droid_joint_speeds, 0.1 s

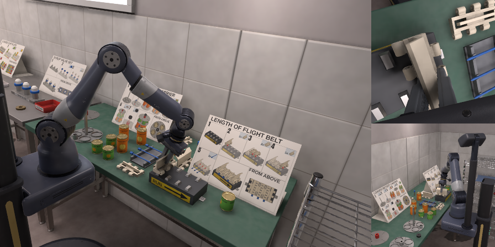R joints 54 42 81 11 74 121, 345 -321 110, -1 33 -94, 0 94 33, 14. Torso joints 530. Base. Camera -426 -869 693, 79 48 -39, 56 -82 11

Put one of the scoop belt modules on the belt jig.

[-0.02, 0.08, 0.02, 0.01, -0.10, 0.00, 1.00, 0.000, 0.000, 0.000, 0.00]
